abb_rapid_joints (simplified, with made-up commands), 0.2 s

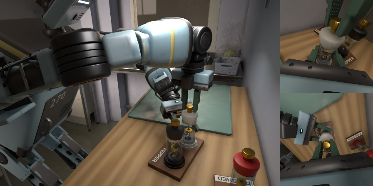R joints 140 12 -106 65 -68 88 163, 608 -77 983, 0 0 -100, 92 -39 0, 23. L joints 109 24 -92 93 -128 20 29, 609 -79 895, 45 -79 -41, -87 -50 0, 46. Torso joints 356. Base. Camera 579 -619 1272, -22 89 -41, 98 21 -5
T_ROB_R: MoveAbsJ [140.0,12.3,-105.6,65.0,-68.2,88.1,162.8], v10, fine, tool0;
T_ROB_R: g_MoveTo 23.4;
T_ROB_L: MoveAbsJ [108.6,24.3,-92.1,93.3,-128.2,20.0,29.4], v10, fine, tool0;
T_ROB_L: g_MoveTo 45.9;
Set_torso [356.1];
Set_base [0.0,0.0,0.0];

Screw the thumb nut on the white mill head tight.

T_ROB_R: MoveAbsJ [138.8,12.6,-103.1,65.0,-70.2,89.5,138.8], v50, fine, tool0;
T_ROB_R: g_MoveTo 35.4;
T_ROB_L: g_MoveTo 38.1;
Set_base [0.0,0.1,0.0];
